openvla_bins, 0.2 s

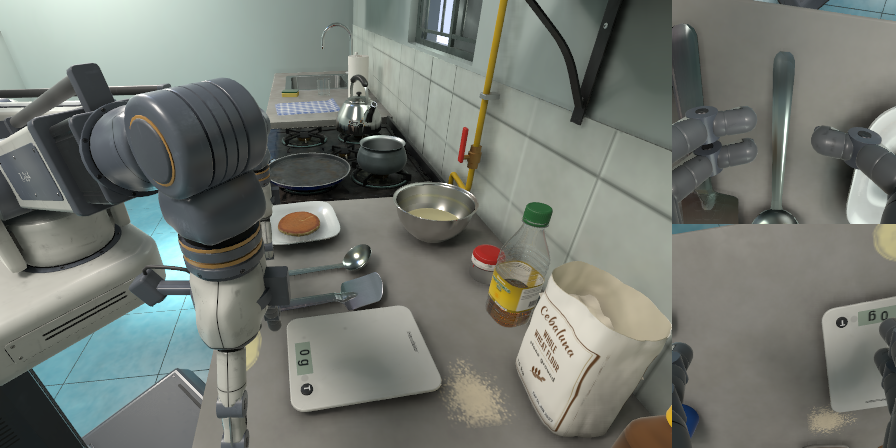R -82 151 363, 2 85 53, -2 -53 85, 126, tips 0 -75 146, 12 74 147, -12 74 147. L -143 51 727, 1 85 52, -18 -51 84, 33, tips 0 26 129, 12 -25 131, -12 -25 131. Camera 1401, -2 -85 -52

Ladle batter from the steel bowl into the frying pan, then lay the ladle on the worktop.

128 128 128 128 128 128 255 128 128 128 128 128 128 128 128 128 128 131 129 128 128 128 68 128 128 128 128 128 128 128 128 128
